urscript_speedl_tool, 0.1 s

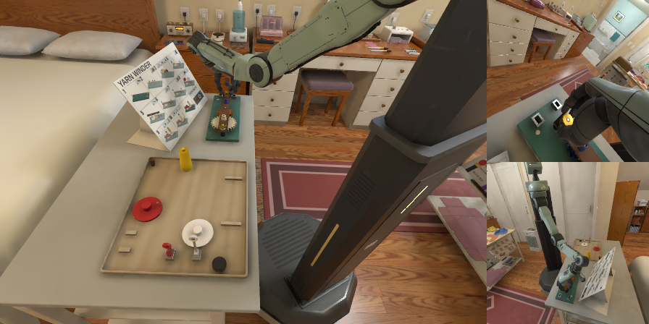R -55 551 1045, 0 100 0, 94 0 33, 26, tips 20 34 148, 31 77 149, 7 80 150, -13 51 67. Base. Camera 630, 4 70 71, 100 -5 0

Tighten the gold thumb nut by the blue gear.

speedl(in_tool([0.000, 0.000, 0.000, 0.01, -0.01, -1.33]), a=5)
rq_move(185)
set_thumb([0.000, 0.000, 0.000])
set_index([0.000, 0.000, 0.000])
set_middle([0.000, 0.000, 0.000])
set_ring([0.000, 0.002, 0.009])
set_base([0.000, 0.000, 0.00])
